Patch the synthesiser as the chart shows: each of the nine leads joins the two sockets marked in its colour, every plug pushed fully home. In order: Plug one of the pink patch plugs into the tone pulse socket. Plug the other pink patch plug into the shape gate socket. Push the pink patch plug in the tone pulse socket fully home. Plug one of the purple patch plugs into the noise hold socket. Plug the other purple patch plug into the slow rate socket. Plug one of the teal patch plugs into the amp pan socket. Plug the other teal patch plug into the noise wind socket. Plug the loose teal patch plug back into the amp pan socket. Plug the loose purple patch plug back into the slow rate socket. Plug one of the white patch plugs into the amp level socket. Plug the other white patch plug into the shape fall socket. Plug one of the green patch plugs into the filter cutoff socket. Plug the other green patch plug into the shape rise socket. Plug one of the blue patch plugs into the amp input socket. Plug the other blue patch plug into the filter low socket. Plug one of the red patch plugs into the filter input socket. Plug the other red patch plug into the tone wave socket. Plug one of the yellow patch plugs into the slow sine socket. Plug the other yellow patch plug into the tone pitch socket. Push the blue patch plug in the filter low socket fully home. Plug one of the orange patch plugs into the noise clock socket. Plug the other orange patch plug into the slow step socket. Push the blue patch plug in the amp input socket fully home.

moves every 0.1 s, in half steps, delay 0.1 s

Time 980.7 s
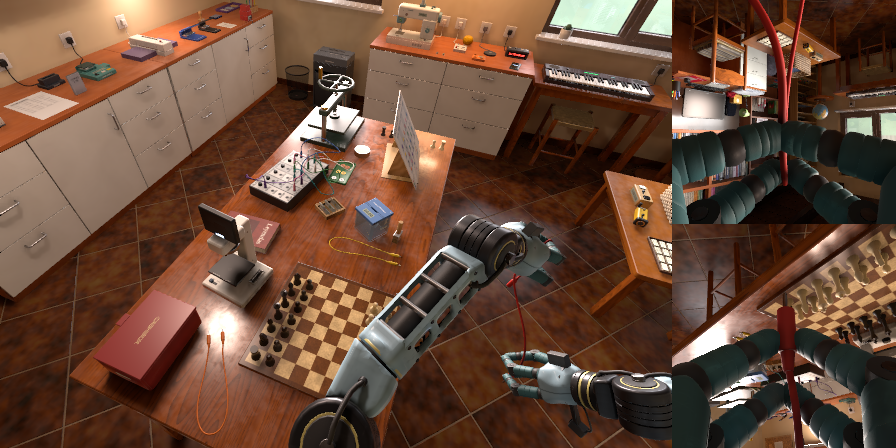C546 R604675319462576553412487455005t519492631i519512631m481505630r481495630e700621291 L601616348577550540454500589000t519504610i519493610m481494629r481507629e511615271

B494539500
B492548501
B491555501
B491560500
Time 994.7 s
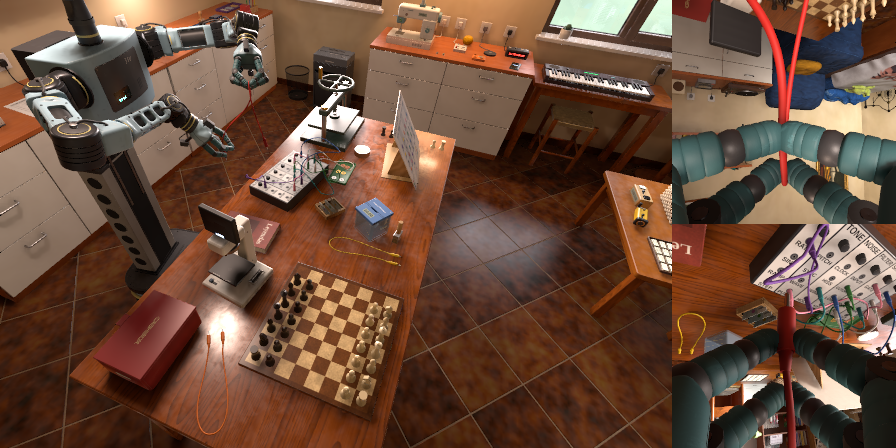C546 R419675501563576519485488598005t519491631i519512631m481505630r481495630e361621417 L447616495513550414599500515000t519504610i519493610m481494629r481507629e401615603

B537555465
B535552467
B533550468
B531547470
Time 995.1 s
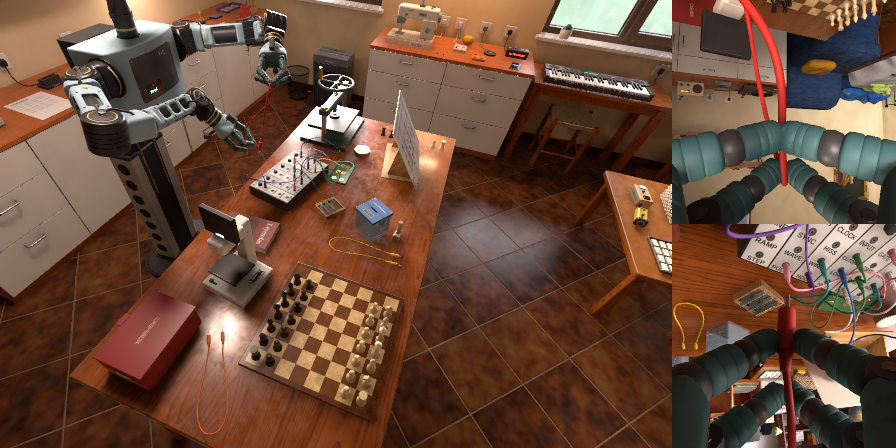C546 R435675510564576512496488599005t519491631i519512631m481505630r481495630e368621432 L463616501504550413600500505000t519504610i519493610m481494629r481507629e428615613

B529544472
B527540474
B524536476
B522533479
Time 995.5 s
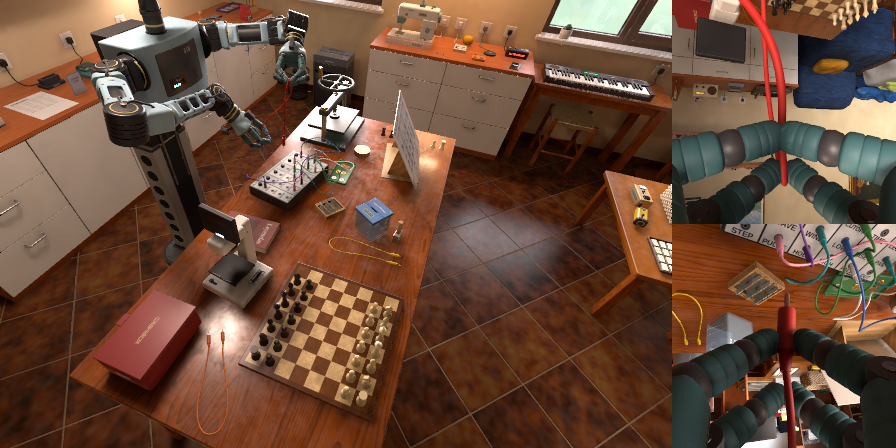C546 R449675515565576507504488599005t519491631i519512631m481505630r481495630e376621444 L475616504497550413600500496000t519504610i519493610m481494629r481507629e450615619

B519529482
B516525485
B513520487
B510516490
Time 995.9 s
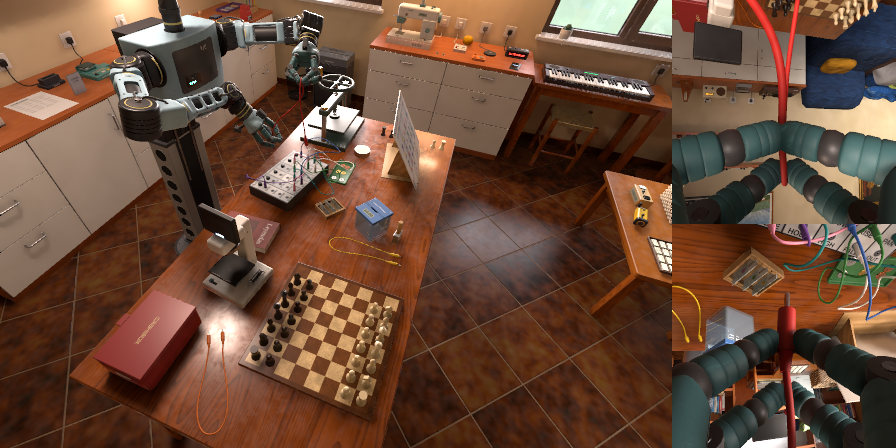C546 R457675518565576504509488599005t519491631i519512631m481505630r481495630e381621451 L484616506492550413600500491000t519504610i519493610m481494629r481507629e465615622

B507512492
B505507495
hold
hold
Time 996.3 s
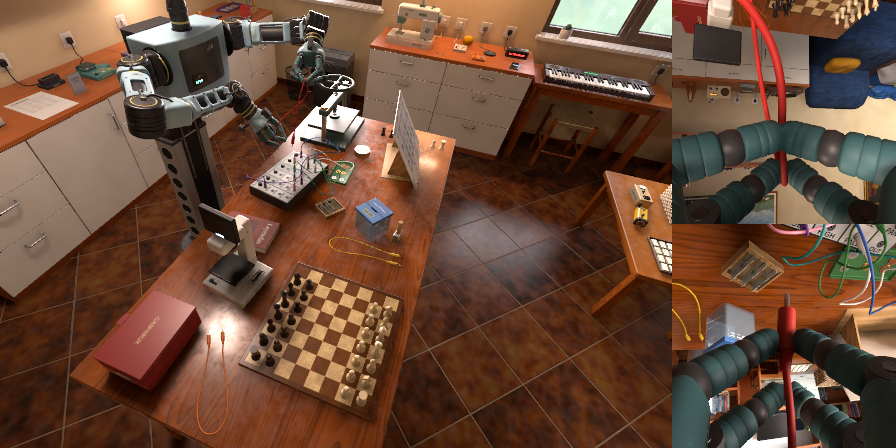C546 R460675519565576502511488599005t519491631i519512631m481505630r481495630e384621454 L486616506491550414599500489000t519504610i519493610m481494629r481507629e472615623

hold
hold
hold
hold
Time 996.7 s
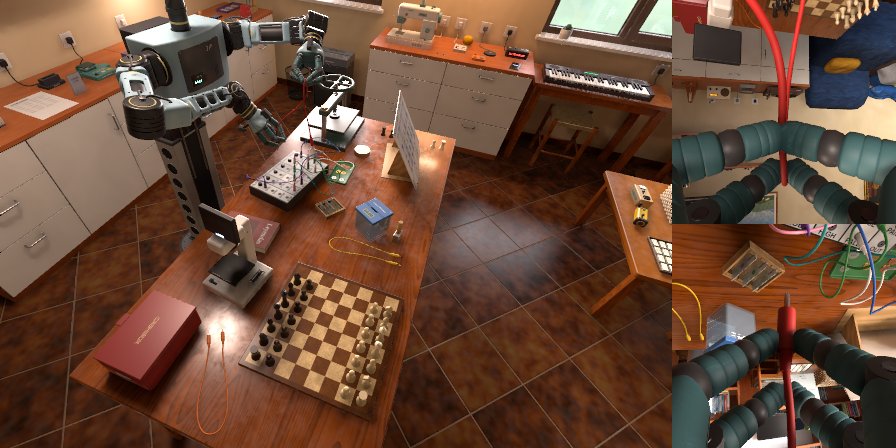C546 R460675518565576502511488599005t519491631i519512631m481505630r481495630e384621454 L486616505491550414599500489000t519504610i519493610m481494629r481507629e472615623

hold
hold
hold
hold
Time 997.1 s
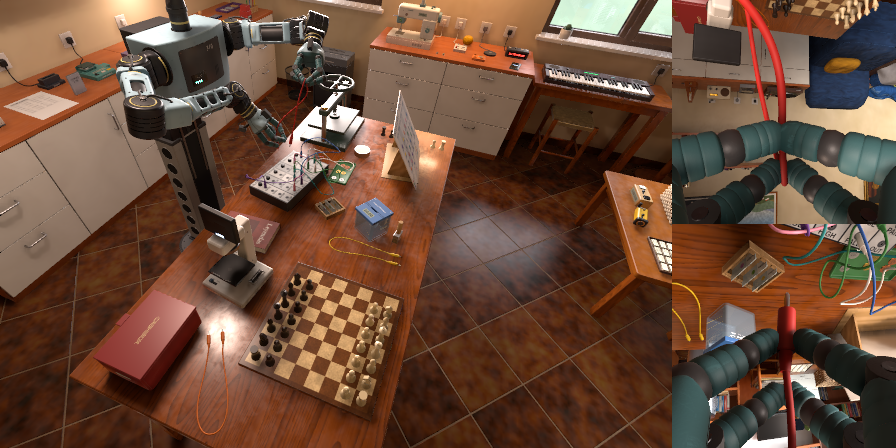C546 R460675518565576502511488599005t519491631i519512631m481505630r481495630e384621454 L486616506491550414599500489000t519504610i519493610m481494629r481507629e472615622

hold
hold
hold
hold
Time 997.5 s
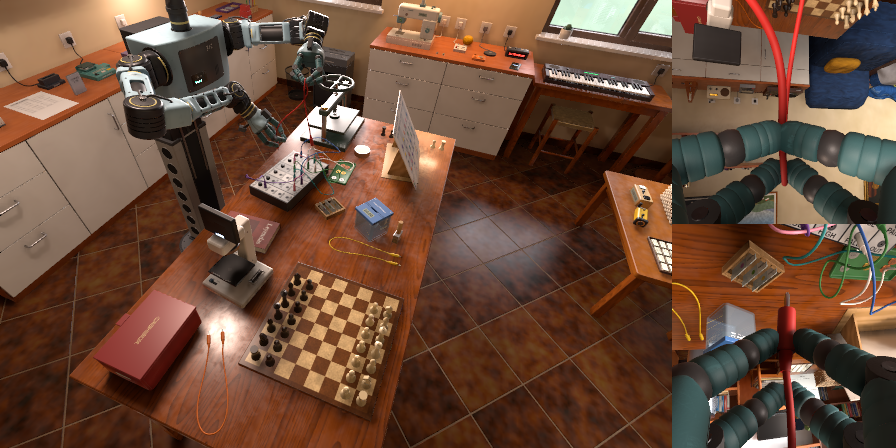C546 R460675518565576502511488599005t519491631i519512631m481505630r481495630e384621454 L486616506491550414599500489000t519504610i519493610m481494629r481507629e472615622

hold
hold
hold
hold
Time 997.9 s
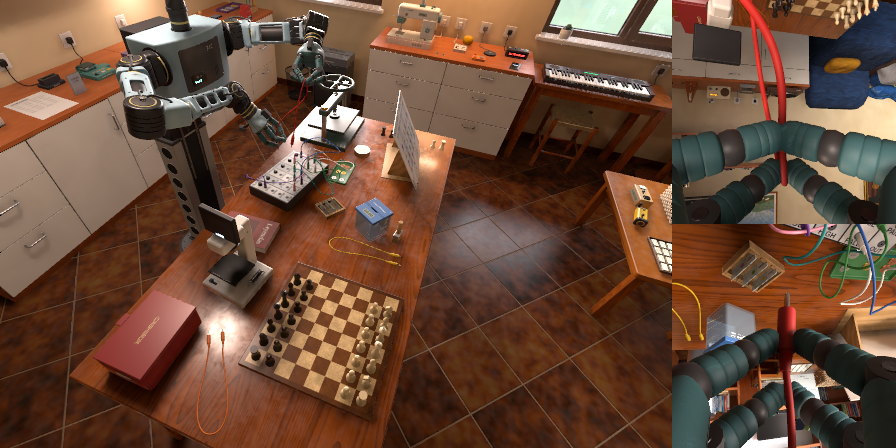C546 R460675518565576502511488599005t519491631i519512631m481505630r481495630e384621454 L486616506491550414599500489000t519504610i519493610m481494629r481507629e472615622

R501514530498498499500 L476510538
R503530562496494500500 L454520576
R506542587494492500500 L439530607
R506544597494492500500 L434532620
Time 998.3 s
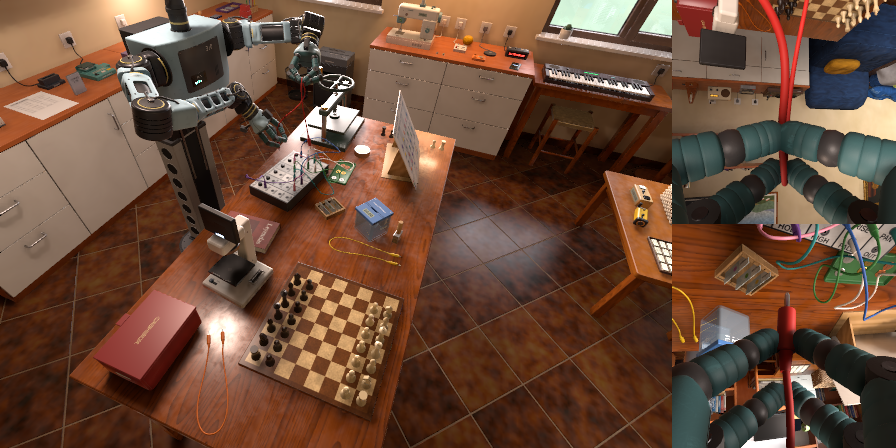C546 R461678523565576503509489599005t519491631i519512631m481505630r481495630e387622456 L482618512492550414599499490000t519504610i519493610m481494629r481507629e472616628

R506544597494492500500 L432534619
R504546595494490500500 L429534616
R504546590494490500500e567528573 L429534611
R505546588494490500500 L429536609
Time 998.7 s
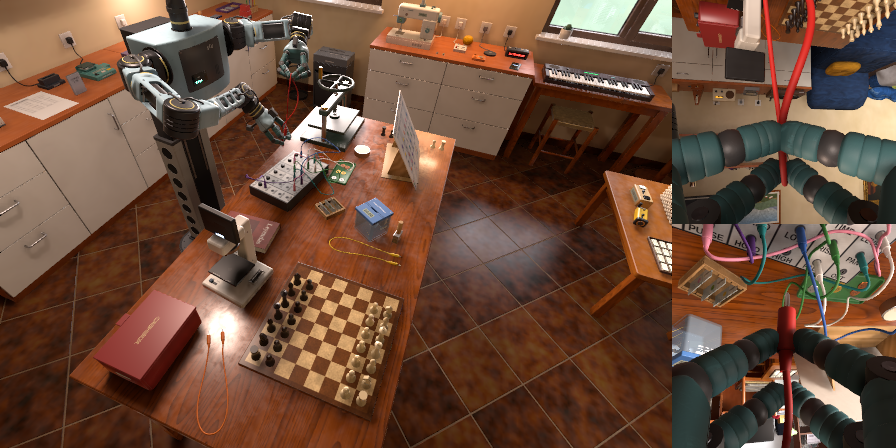C546 R462686540565576503504493600005t519491631i519512631m481505630r481495630e401628466 L471623532492549413600499490000t519504610i519493610m481494629r481507629e467619649

R503550581496492498500 L435542601
R502556570496492498500 L445550588
R499570545 L461566558
R497582523 L478580528
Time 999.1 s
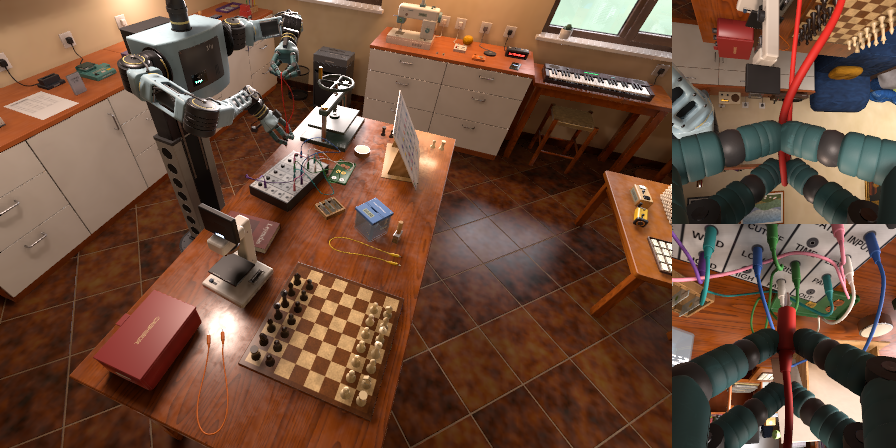C546 R464695553565576503500496600005t519491631i519512631m481505630r481495630e410633478 L462630549492549413600499490000t519504610i519493610m481494629r481507629e455621668

R498592506 L491592507
R499594497e496544520 L496594500
R497588497 L496588500
R494576498t500516492i501476487 L495576502
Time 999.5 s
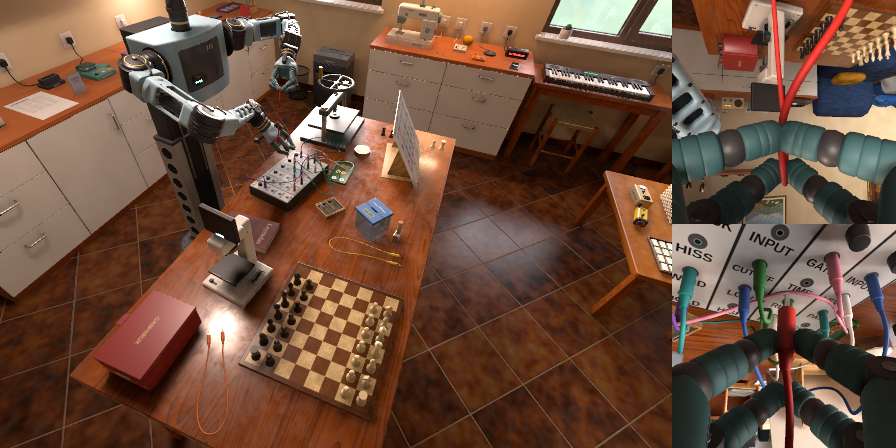C546 R464710555565576504499496600005t519491631i519512631m481505630r481495630e411641483 L460646550491549413599500489000t519504610i519493610m481494629r481507629e450624673

R492558499 L495556502
R493538497 L496538500
R494520498 L498520499
hold
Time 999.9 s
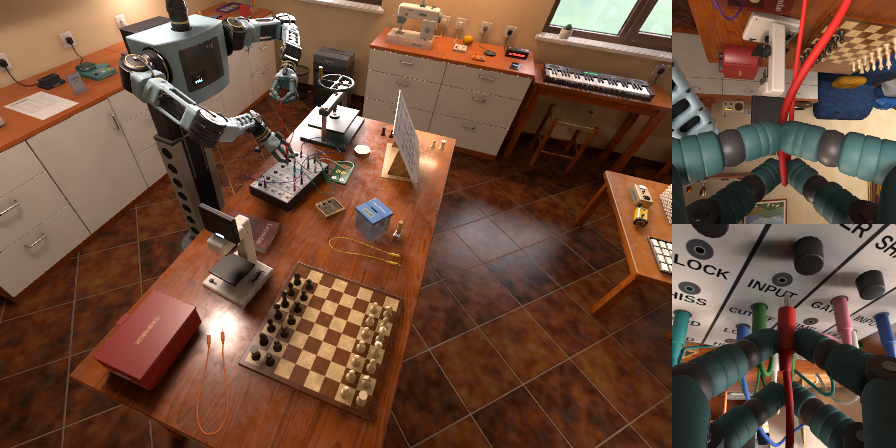C546 R463720555565576504499496600005t519491631i519512631m481505630r481495630e410647486 L460655551491549414599500489000t519504610i519493610m481494629r481507629e449626673

hold
hold
hold
hold
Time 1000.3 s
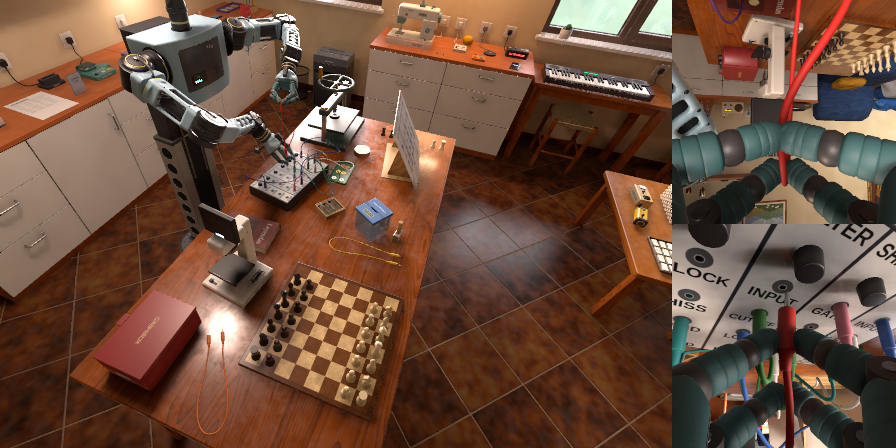C546 R463720555565576504499496600005t519491631i519512631m481505630r481495630e409647486 L460656551491550414599500489000t519504610i519493610m481494629r481507629e449626673

hold
R500498496 L497498497
hold
L497498497
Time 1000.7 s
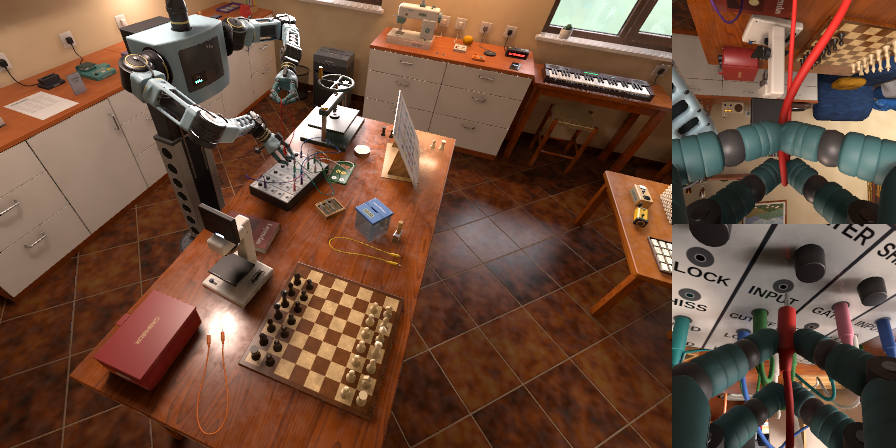C546 R463720555565576504499496600005t519491631i519512631m481505630r481495630e409647486 L460656551491550414599500489000t519504610i519493610m481494629r481507629e449626673

hold
hold
hold
hold
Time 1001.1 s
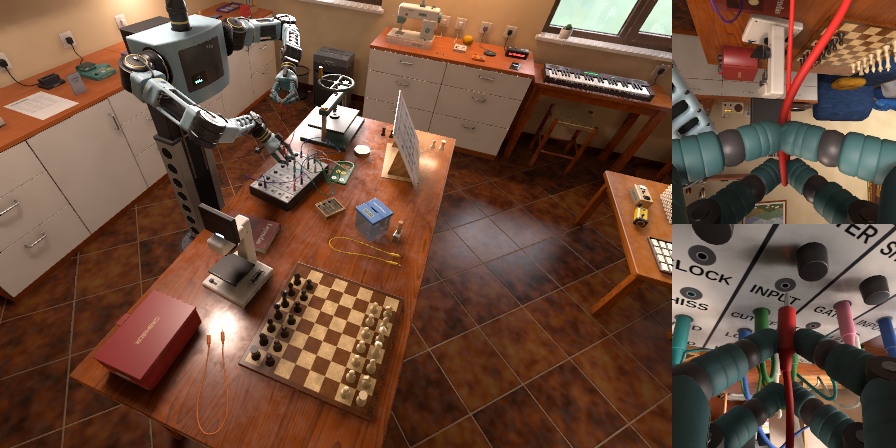C546 R463720555565576504499496600005t519491631i519512631m481505630r481495630e409647485 L460656551491550414599500489000t519504610i519493610m481494629r481507629e450627673

hold
hold
hold
R496500500494494498500
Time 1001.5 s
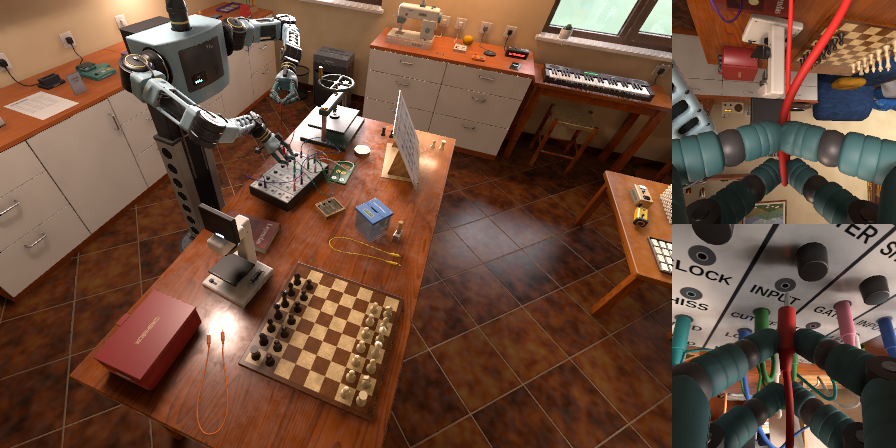C546 R463720555565576504499496600005t519491631i519512631m481505630r481495630e409647485 L460656551491550414599500489000t519504610i519493610m481494629r481507629e450627673

R495498502491490496500
R494498504489488495500
R494498504491490496500
hold
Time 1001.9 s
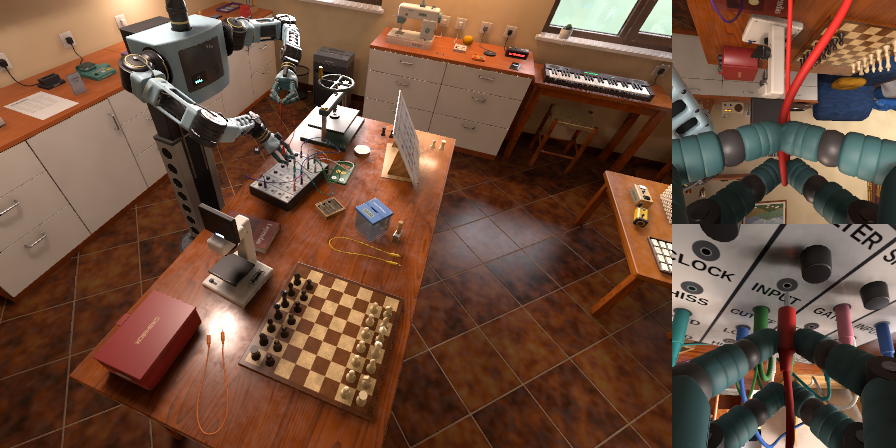C546 R463720555566575504493501600005t519491631i519512631m481505630r481495630e410647486 L460656551491550414599500489000t519504610i519493610m481494629r481507629e450627673

hold
hold
hold
Ri501476488
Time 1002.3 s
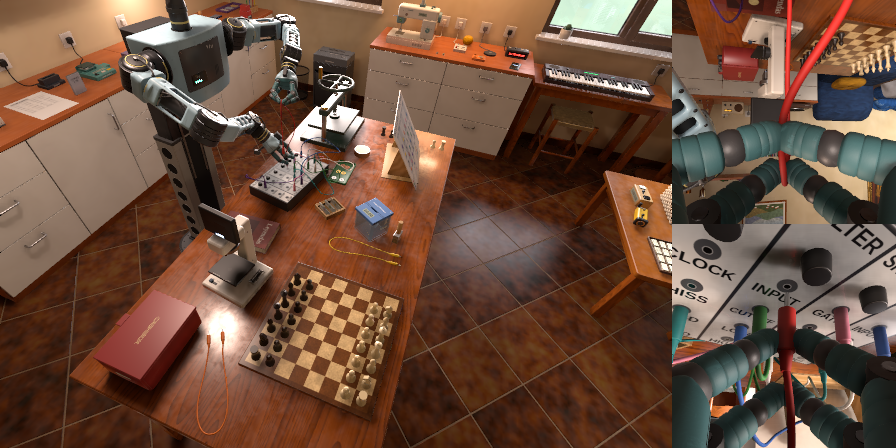C546 R463720556567574504492503600005t519491631i519512631m481505630r481495630e410646486 L460656551491550414599500489000t519504610i519493610m481494629r481507629e450627673

hold
R498500499500498500500 L496500498
R500504500 L496502498
R501506498498498499500 L496504498
R500506500 L496506498
R498508499 L496508498
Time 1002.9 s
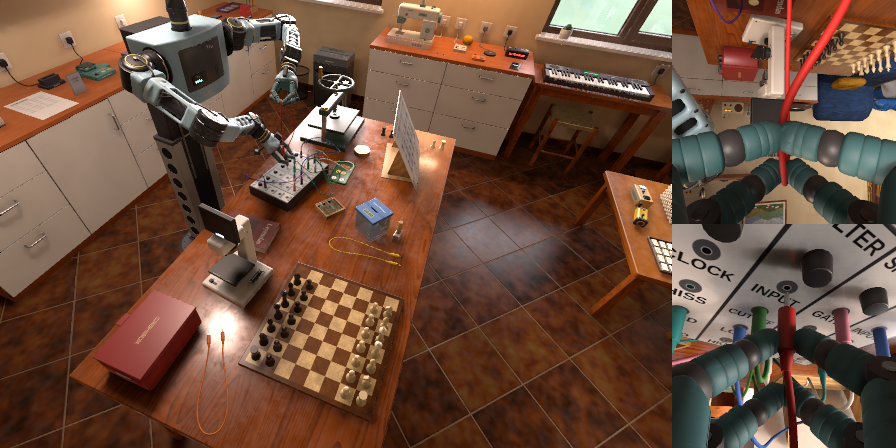C546 R463721556567574504491503600005t519491631i519512631m481505630r481495630e410646487 L460656551491550414599500489000t519504610i519493610m481494629r481507629e450627673

R496510498 L496510498
R496510498 L498512499
R496510498 L498512499
R498508499
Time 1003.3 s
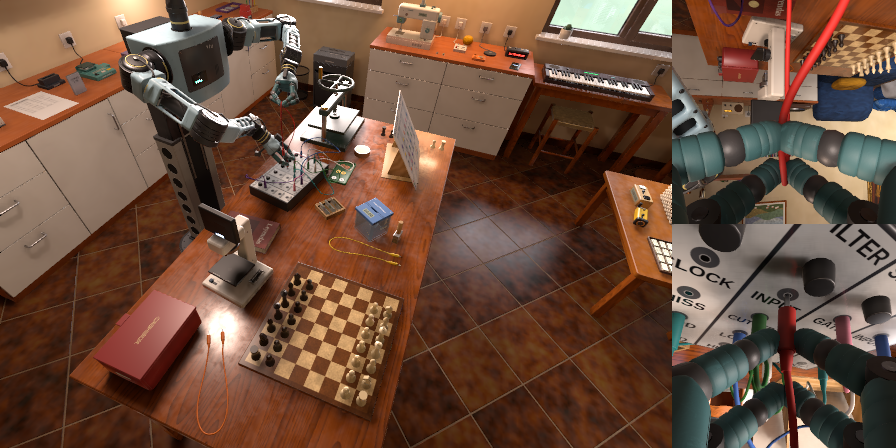C546 R463722556567574504491504599005t519491631i519512631m481505630r481495630e410647487 L460658551491550414599500489000t519504610i519493610m481494629r481507629e450627673

L496504498
hold
hold
hold
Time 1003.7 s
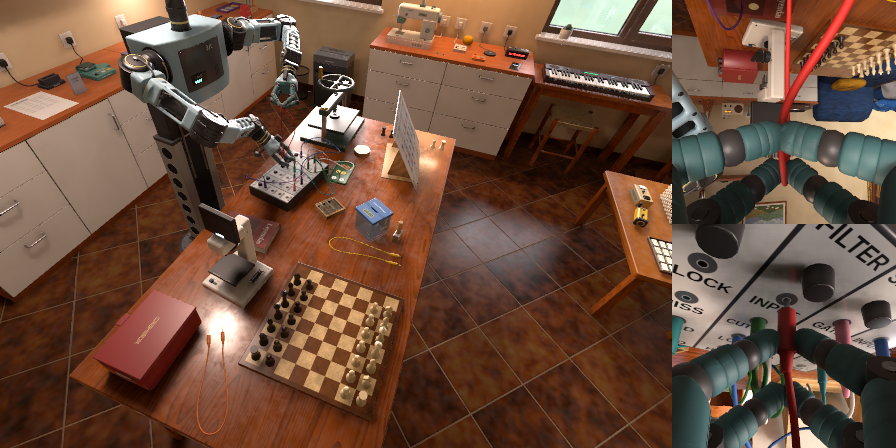C546 R463723556567574504491503599005t519491631i519512631m481505630r481495630e410648487 L460659551491550414599500489000t519504610i519493610m481494629r481507629e450627673

R499504497t500519489i501471484m500476484r500524484 L498500499
Rt500526483i501462473m500466473r500534474 L498502499
R497508497t500527482i501460471m500465471r500535472 L498504499
R497510497i501460471 L496506498
R497514497t500526483i501460471 L496506498
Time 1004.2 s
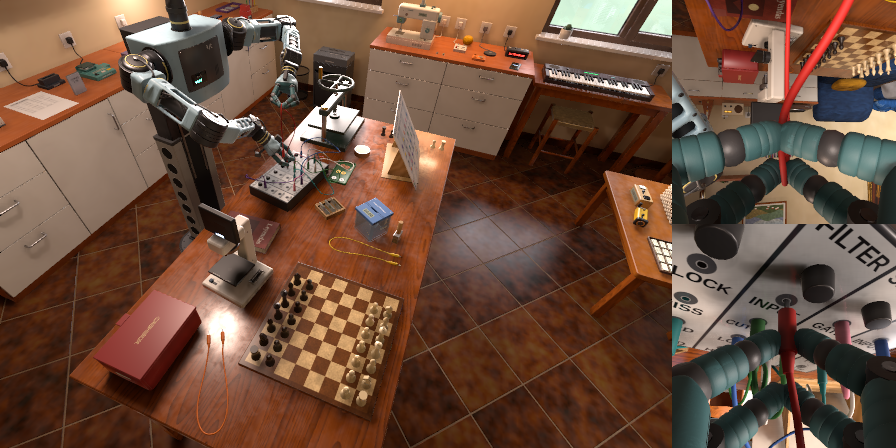C546 R463723556567574504490503599004t518492630i519512631m481504630r481495630e410648487 L460659551491550414599500489000t519504610i519493610m481494629r481507629e450628673

R499516497 L496506498
R497520497
R497522497
R497520497
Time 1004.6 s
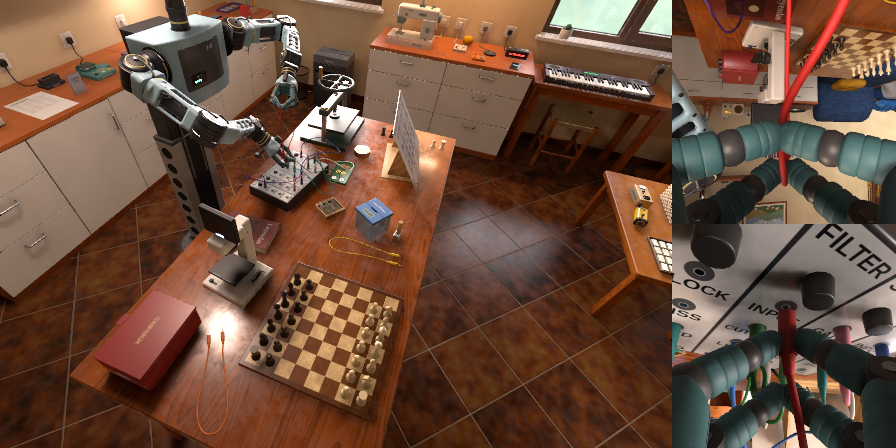C546 R463725556567574504490503599003t518493630i519512631m481504630r481495630e410649488 L460660551491550414599500489000t519504610i519493610m481494629r481507629e450628673

hold
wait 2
R501502498
R501500498
R501496498
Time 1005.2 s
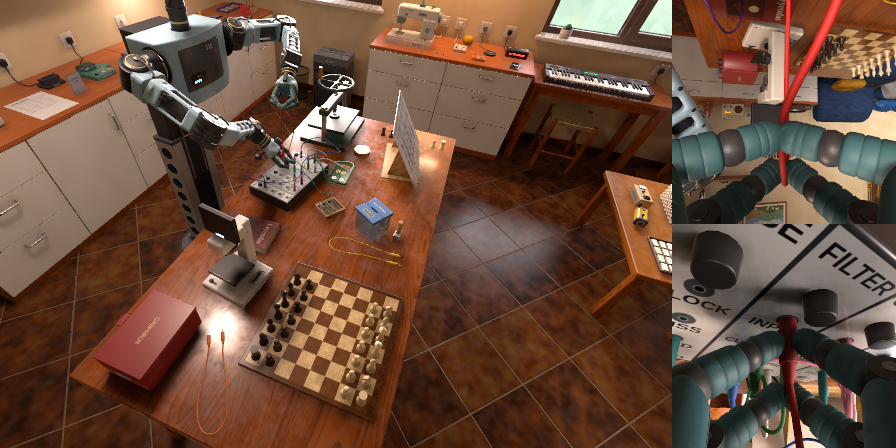C546 R463727556567574504490503599003t518493629i519512631m481504630r481495630e409650488 L460661551491550414599500489000t519504610i519493610m481494629r481507629e450628673

R501494498
Rt501525485i500459470
hold
hold
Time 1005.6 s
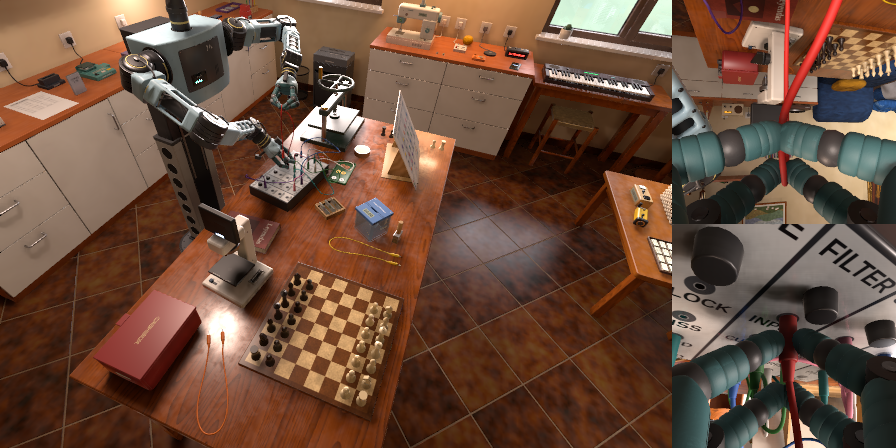C546 R463726555567575504490503599003t519493630i519512631m481504630r481495630e409650488 L460661551491550414599500489000t519504610i519493610m481494629r481507629e450628673

hold
hold
R498500499t499517491i500470483m500475484r500525484
R500502500t500504498i500492497m500494497r500506497
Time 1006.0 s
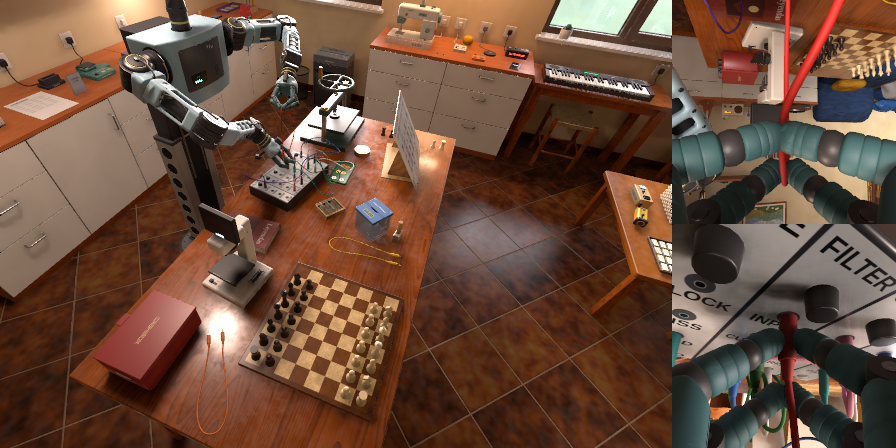C546 R463726555567574504491504599003t519493630i519512631m481504630r481495630e409650488 L460661551491550414599500489000t519504610i519493610m481494629r481507629e450628673

R501504498t500498500i500501500m500502500r500498500
Rt500497500i500503500m500503500r500497500
R498500499t500494500i500506499m500508500r500492500
R496490500t500479501i500519499m500520501r500480501e505488498 L502500496
R490472498t500478501i500520499m500523501r500478501 L514502493
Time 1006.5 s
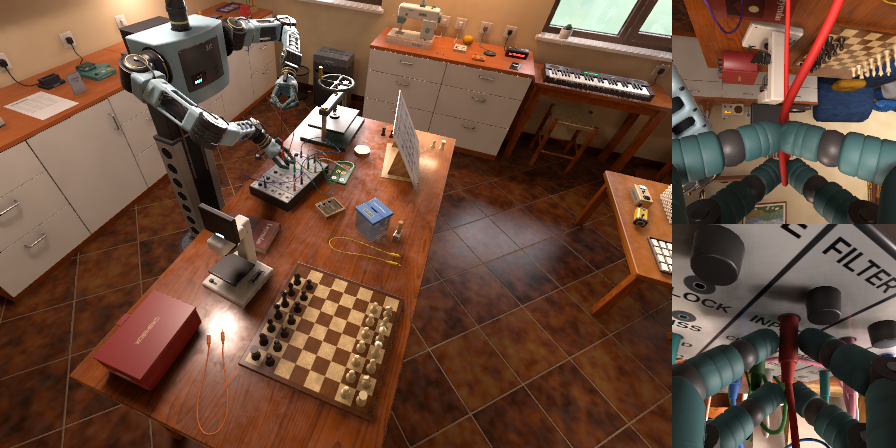C546 R463727555567574504491504599011t519489630i519516631m481509630r481491630e409650488 L460661551491550414599500489000t519504610i519493610m481494629r481507629e450628673

R488456497t500485501i500512500r500477501 L529504488
R486436497r500479500 L529506492
R483420495r500482500 L522510498
R468412498i500499500m500502500r500496500 L519510501
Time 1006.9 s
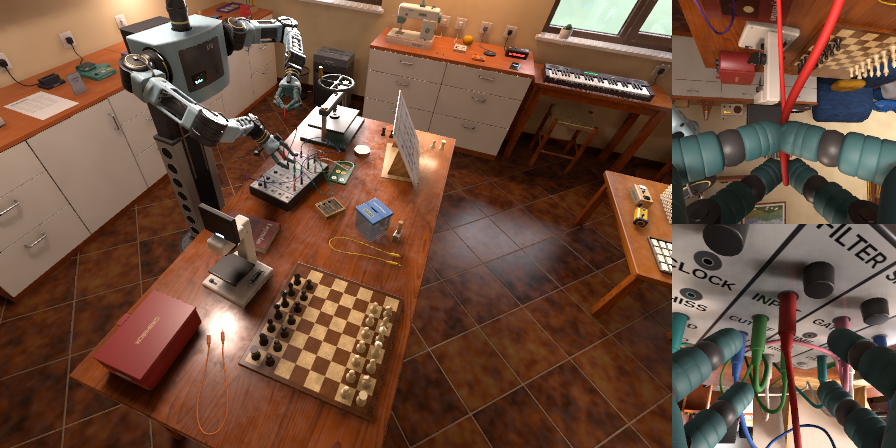C546 R462721555567574504490503599048t519468631i519533631m481530631r481469631e410646486 L464661550491550414599500489000t519504610i519493610m481494629r481507629e451629671

R453412498r500503500 L523510501500498500500
R433418494500502500500r500506501e496464472 L529506499
R427428483500504500500r500504500e493464469 L529504497
R454450455501514503500 L520500498
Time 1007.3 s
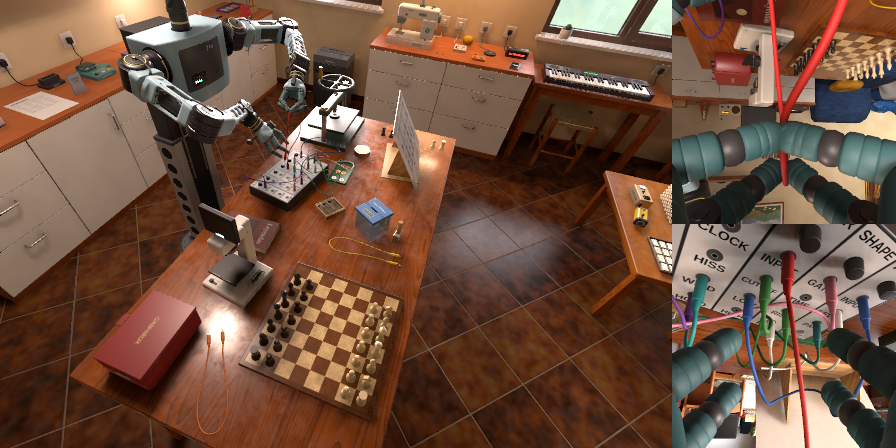C546 R456706555567574504491503600048t519468631i519532631m481532631r481465631e410640481 L468663550491549414599500490000t519504610i519493610m481494629r481507629e452630670

R493470426503524503500r500501500 L510496497
R526486409505530504500 L503494499
R536492413505530504500 L501492498
R525496439503520503500 L498494499
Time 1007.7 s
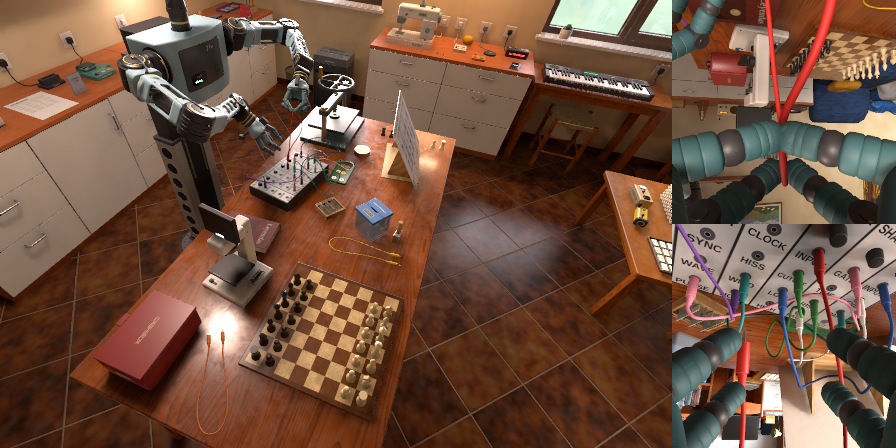C546 R452700545566575498501501600048t519468631i519532631m481532631r481468631e406635474 L471663550491550414599500490000t519504610i519493610m481494629r481507629e452630670

hold
hold
R499500497
hold
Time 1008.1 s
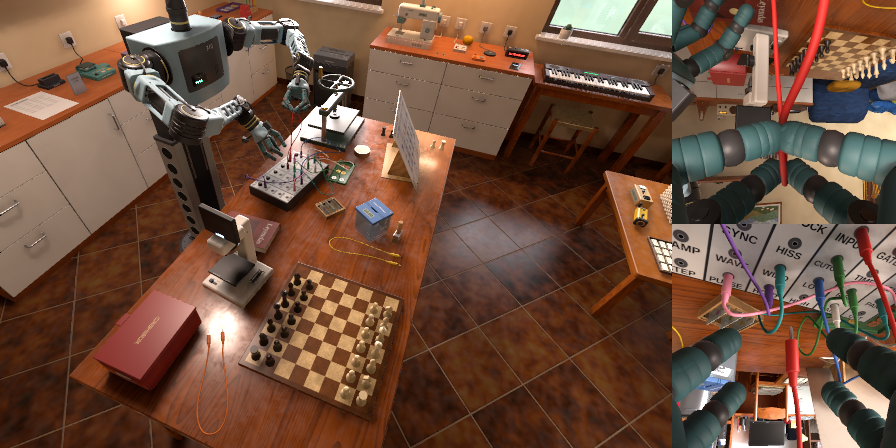C546 R455699537564576494510500600048t519468631i519532631m481532631r481468631e403634470 L471662549491550414599500490000t519504610i519493610m481494629r481507629e452630670

hold
hold
hold
hold
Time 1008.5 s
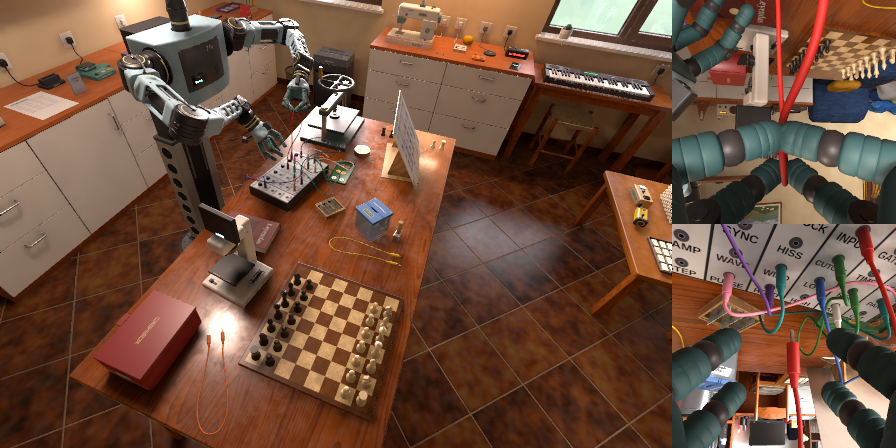C546 R456699537564576494510500600048t519468631i519532631m481532631r481468631e403634470 L471662550491550414599500490000t519504610i519493610m481494629r481507629e452630670

hold
hold
hold
hold
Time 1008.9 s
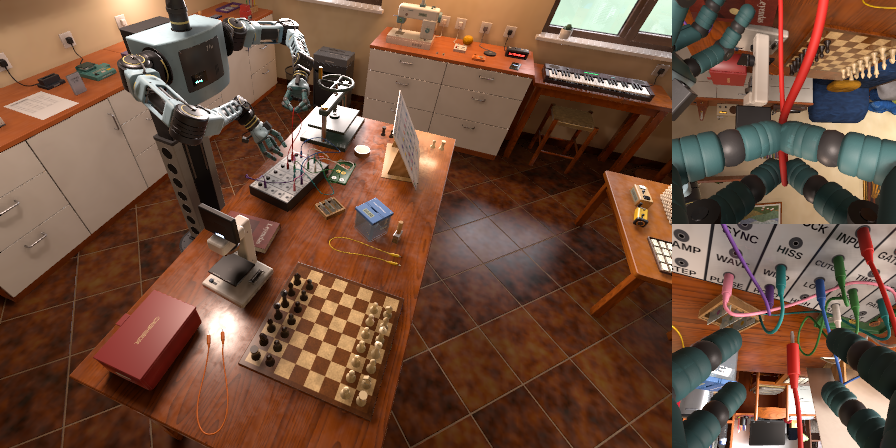C546 R455699537564576494510500600048t519468631i519532631m481532631r481468631e403634470 L471662550491550414599500490000t519504610i519493610m481494629r481507629e452630670

hold
hold
hold
hold
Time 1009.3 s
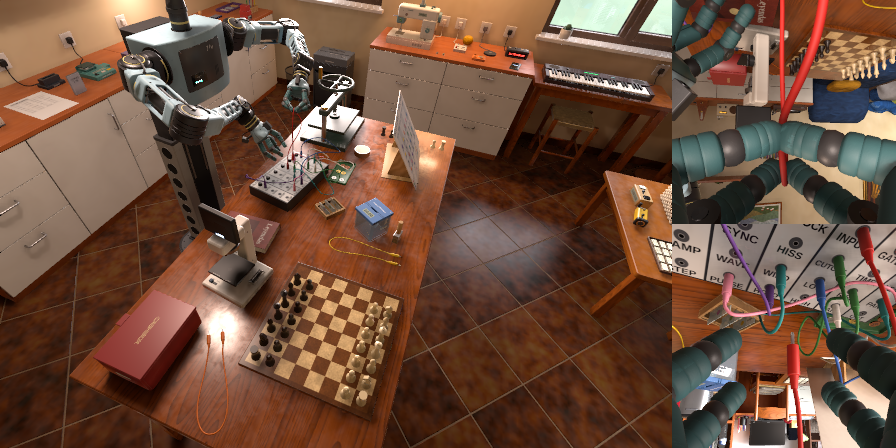C546 R455699537564576494510500600048t519468631i519532631m481532631r481468631e403634470 L471662550491550414599500490000t519504610i519493610m481494629r481507629e452630670

R516502502499500502500t499504500i500496500m500496500r500504500
R536504508498502504500t499506500i500490500m500495500r500510500
R551504508i500495500m500495500r500505500
R552502504497500501500t500506500i500495500m500495500r500505500
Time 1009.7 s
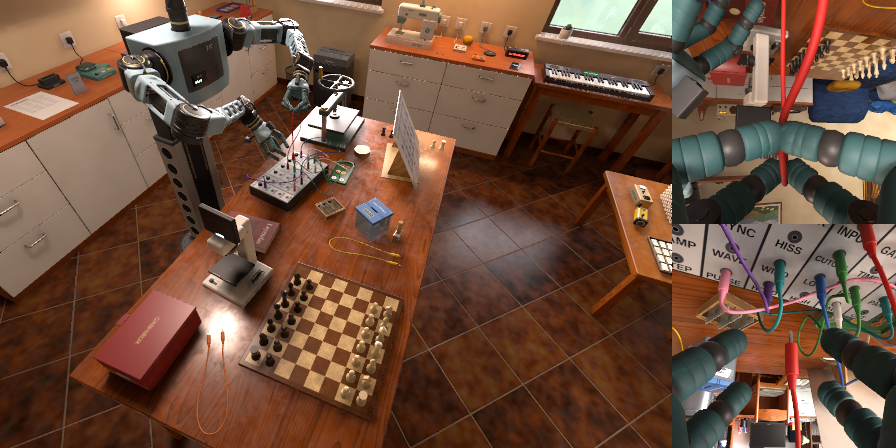C546 R459700538563577493510501599038t518472632i519527631m481529631r481473631e404634471 L471662549491550414599500490000t519504610i519493610m481494629r481507629e452630670

R553500498t500505500i500496500m500494500r500504500
R548498494t500504499i500494499m500494499r500507499
R542498493t500512496i500481494m500481494r500519494
R530498495t500501500i500499500m500499500r500501500
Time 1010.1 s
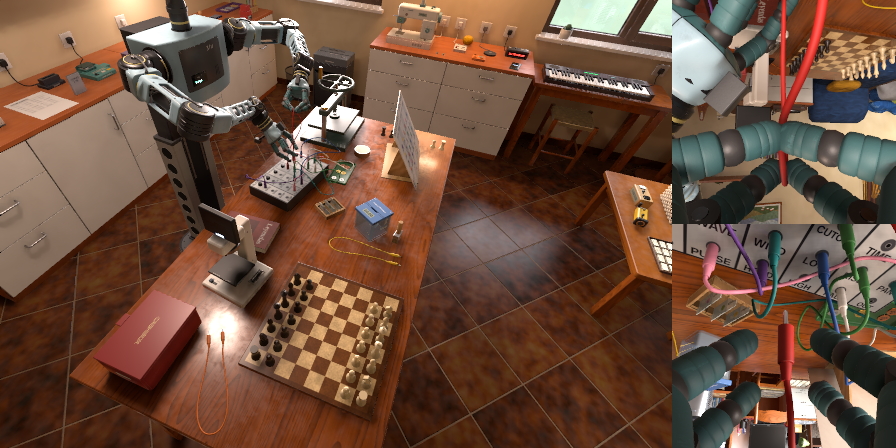C546 R468700538563577492510502599027t518478631i519521631m481522631r481479631e407634474 L471662550491550414599500490000t519504610i519493610m481494629r481507629e452630670

R519498497t500497501
hold
hold
hold
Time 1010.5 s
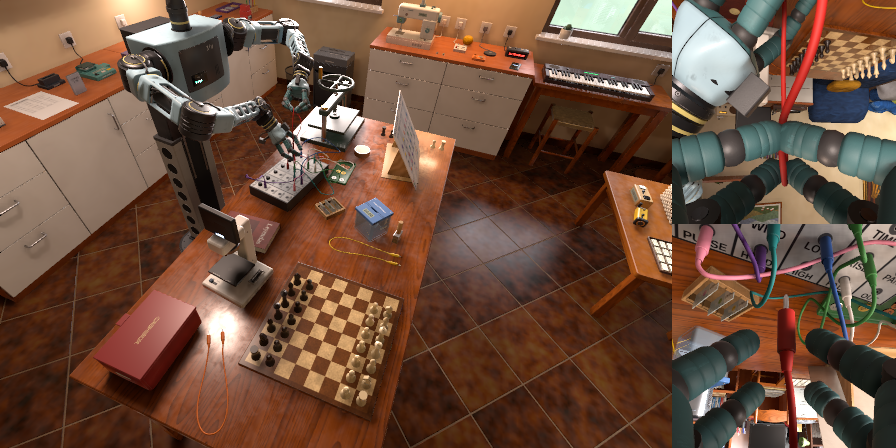C546 R472700538563577492510502599026t518478631i519521631m481521631r481479631e408634475 L472662550491550414599500490000t519504610i519493610m481494629r481507629e452630670

hold
hold
hold
R496500500
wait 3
R503500499e505492504
R507500499e505492504
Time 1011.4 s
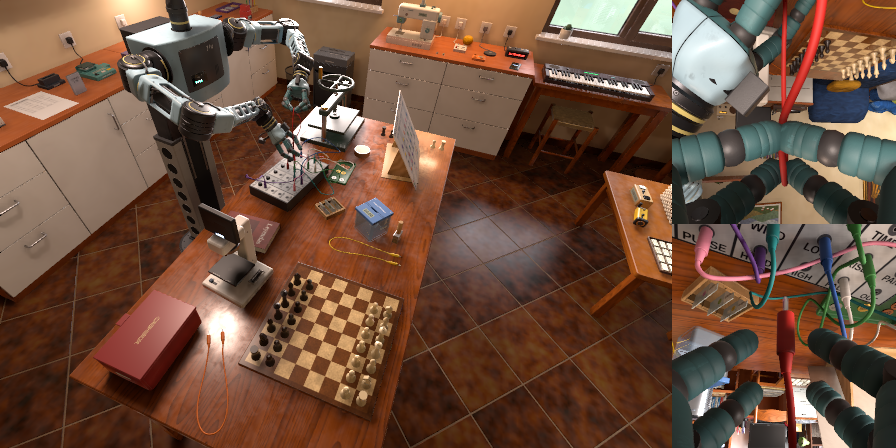C546 R472700538563577492510502599027t518478631i519521631m481522631r481479631e408634475 L471662550491550414599500490000t519504610i519493610m481494629r481507629e452630670

R507500499
hold
hold
hold
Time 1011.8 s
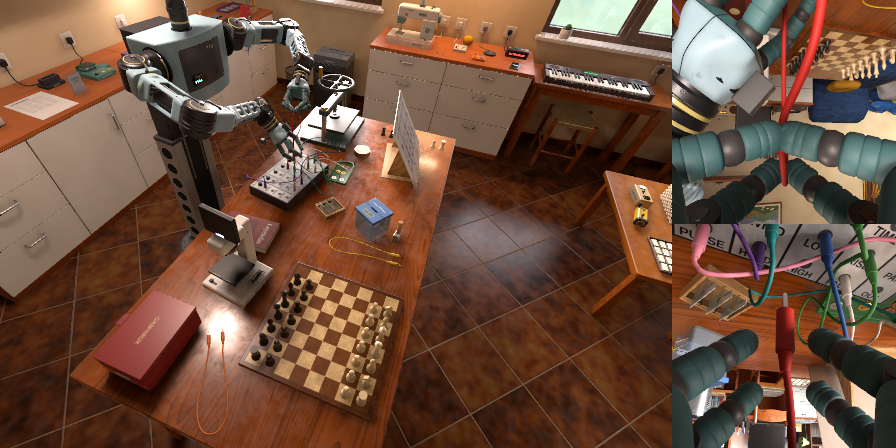C546 R473701538563577492510502599027t518478631i519521631m481522631r481479631e408633476 L472662550491550414599500490000t519504610i519493610m481494629r481507629e452630670

hold
R496498500
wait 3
Rt500505500i500495500m500495500r500505500
hold
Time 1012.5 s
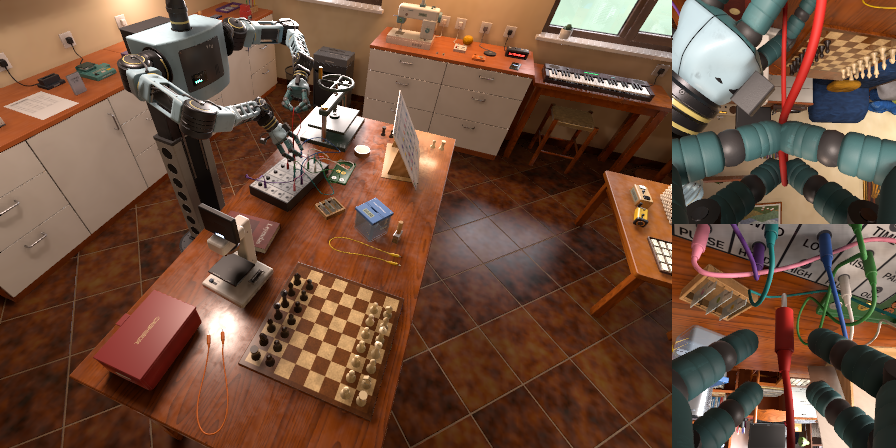C546 R473700538563577492510502599027t518478631i519521631m481522631r481479631e408633476 L471662550491550414599500490000t519504610i519493610m481494629r481507629e452630670

Rt500505500i500495500m500495500r500505500
Rt500505500i500495500m500495500r500505500
Rt500505500i500495500m500495500r500505500
Rt500505500i500495500m500495500r500505500
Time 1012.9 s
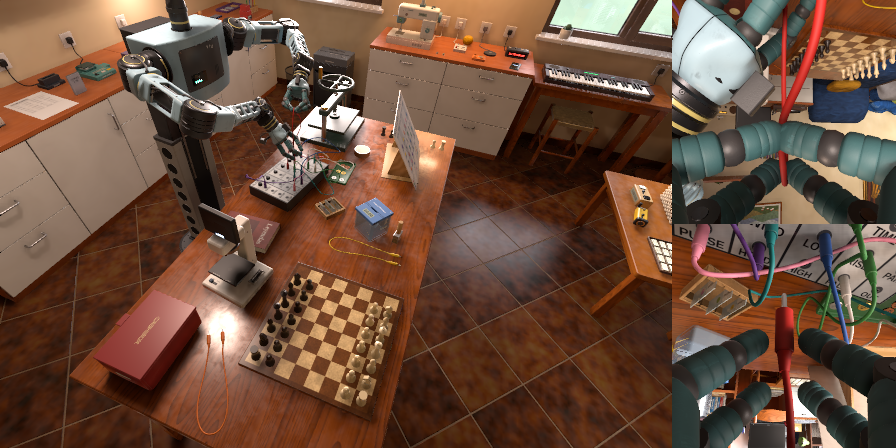C546 R473700538563577492510502599014t518485631i519515631m481516631r481485631e408633476 L471662550491550414599500490000t519504610i519493610m481494629r481507629e452630670

Rt500505500i500495500m500495500r500505500
Rt500505500i500495500m500495500r500505500
Rt500500499i500500499m500495500r500505500
Ri500500499m500495500r500505500
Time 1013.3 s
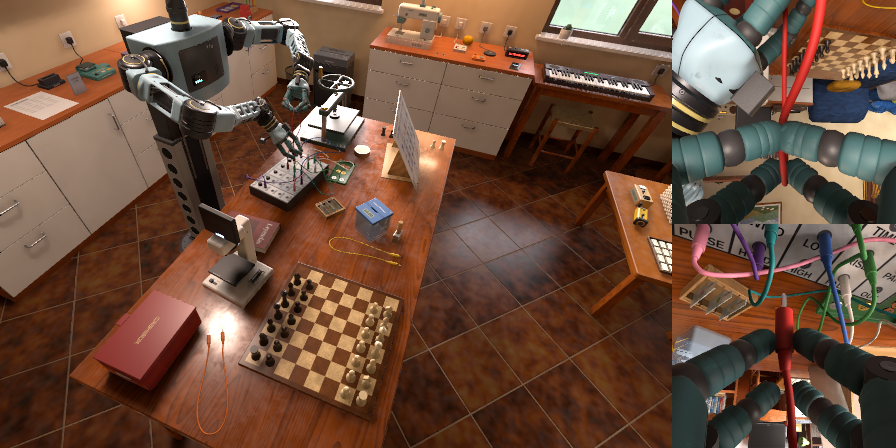C546 R473700538563577492510502599008t518489632i519513632m481510631r481490631e408633476 L471662550491550414599500490000t519504610i519493610m481494629r481507629e452630670

Rm500495500r500505500
Rt500508497i500489496m500492496r500507496
Rt500514495i500481492m500484491r500515491
Rt500518492i500475487m500478486r500521486
